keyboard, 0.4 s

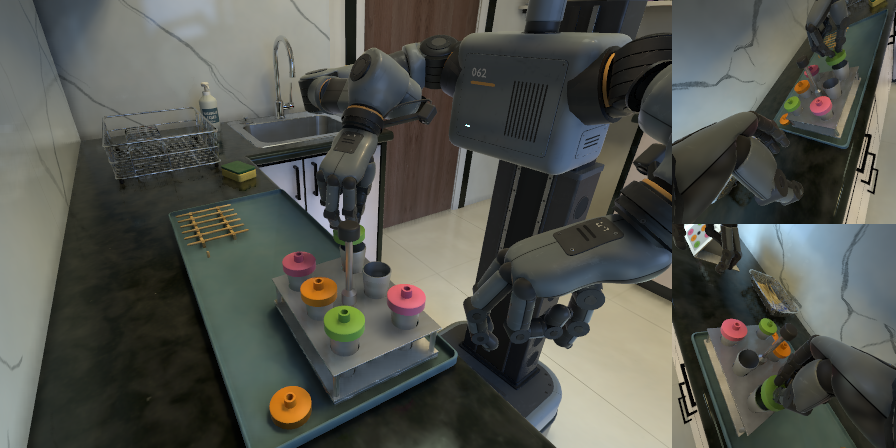R 19 280 523, -1 100 0, -52 -1 -86, 4, tips 17 36 123, 24 54 124, 6 58 124, -13 42 57. L 180 272 276, -1 100 1, 99 1 -11, 54, tips 17 -11 124, 27 -82 125, 6 -82 124, -13 -40 67. Base. Camera 428, -1 48 88, 100 2 0

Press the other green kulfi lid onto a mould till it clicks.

R> d5 f3 s2 x4 ring 0 1 -1
